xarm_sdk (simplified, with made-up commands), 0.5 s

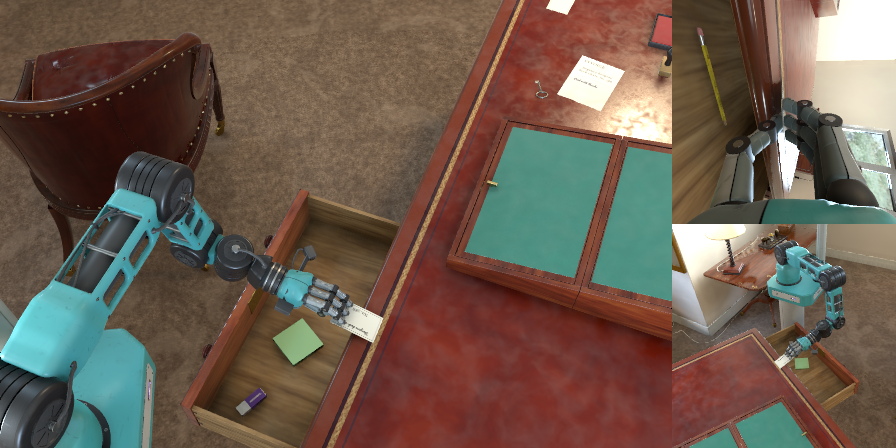R 479 256 158, 85 -44 -29, 26 -12 96, 0, tips 0 -6 121, 19 5 123, 0 5 123, -19 5 123. Camera 471 -416 1425, 1 57 -82, 100 -8 -4
arm.set_servo_cartesian([478.9, 256.4, 157.7, 106.8, 0.5, 62.9])
arm.set_gripper_position(0)
arm.move_thumb(0.0, -6.0, 121.5)
arm.move_index(19.3, 4.9, 122.9)
arm.move_middle(0.0, 4.7, 123.3)
arm.move_ring(-19.3, 4.8, 123.0)

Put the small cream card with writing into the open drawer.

arm.set_servo_cartesian([434.0, 320.5, 174.2, 113.4, 0.8, 67.3])
arm.move_thumb(0.0, 6.2, 115.5)
arm.move_index(19.3, -1.7, 120.1)
arm.move_middle(0.0, -3.0, 120.1)
arm.move_ring(-19.3, -1.0, 120.7)
